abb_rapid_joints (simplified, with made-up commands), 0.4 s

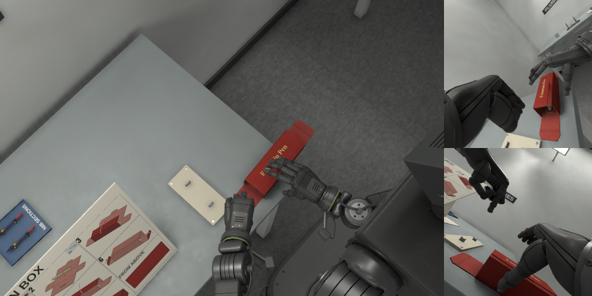R joints -18 14 -56 108 -100 -45 102, 337 43 73, 76 24 -60, 61 4 79, 81, tips 13 -10 103, 18 88 105, 3 89 106, -10 89 102, -23 86 87. L joints -14 68 -27 132 -114 14 159, 348 144 122, 26 -39 -88, -51 72 -47, 0, tips 17 -37 67, 15 -40 105, 5 -37 62, -9 -34 56, -19 -33 50. Torso joints 784. Base. Camera 162 405 1467, 23 -23 -95, -74 -68 -1
T_ROB_R: MoveAbsJ [-17.8,13.9,-55.9,107.6,-100.3,-45.0,101.6], v10, fine, tool0;
T_ROB_R: g_MoveTo 80.6;
T_ROB_R: Set_thumb [12.6,-10.0,103.4];
T_ROB_R: Set_index [18.0,87.9,104.6];
T_ROB_R: Set_middle [2.9,88.7,105.8];
T_ROB_R: Set_ring [-10.4,89.2,101.9];
T_ROB_R: Set_little [-23.3,85.8,86.9];
T_ROB_L: MoveAbsJ [-13.7,67.7,-26.5,132.3,-114.3,14.1,158.6], v10, fine, tool0;
T_ROB_L: g_MoveTo 0.0;
T_ROB_L: Set_thumb [17.4,-37.2,67.3];
T_ROB_L: Set_index [14.8,-40.1,104.6];
T_ROB_L: Set_middle [5.0,-36.8,62.4];
T_ROB_L: Set_ring [-8.6,-33.7,55.6];
T_ROB_L: Set_little [-18.8,-32.7,50.0];
Set_torso [783.7];
Set_base [0.0,0.0,0.0];

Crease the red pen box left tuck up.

T_ROB_R: MoveAbsJ [-15.6,17.4,-49.2,126.3,-45.6,-43.6,59.9], v200, fine, tool0;
T_ROB_R: Set_thumb [12.5,-11.1,103.9];
T_ROB_R: Set_index [17.9,89.6,104.0];
T_ROB_R: Set_middle [3.0,88.5,105.7];
T_ROB_R: Set_ring [-10.4,89.8,101.8];
T_ROB_R: Set_little [-23.9,87.5,85.8];
T_ROB_L: MoveAbsJ [-15.9,67.8,-24.2,132.7,-114.3,14.3,158.7], v30, fine, tool0;
T_ROB_L: Set_thumb [17.3,-37.3,67.3];
T_ROB_L: Set_index [14.8,-40.1,104.9];
T_ROB_L: Set_middle [4.9,-36.8,62.3];
T_ROB_L: Set_ring [-8.6,-33.7,56.0];
T_ROB_L: Set_little [-18.7,-32.7,49.9];
Set_base [0.1,-0.1,0.0];
